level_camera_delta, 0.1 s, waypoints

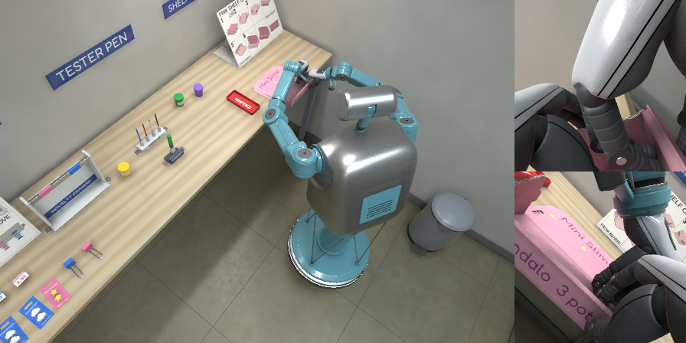R 342 1299 1364, -19 97 13, -82 -23 52, 12, tips 15 43 122, 21 70 126, 4 70 125. L 308 1296 1435, 12 96 24, -43 27 -86, 59, tips 16 -3 121, 21 -77 125, 4 -77 125. Base. Camera 2143, 5 84 53, 100 -5 0

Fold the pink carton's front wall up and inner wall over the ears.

R501496499507500509489t502523489i500484495m500496499 L499510500500499499511t502510499i500500500m500500500 B500500500
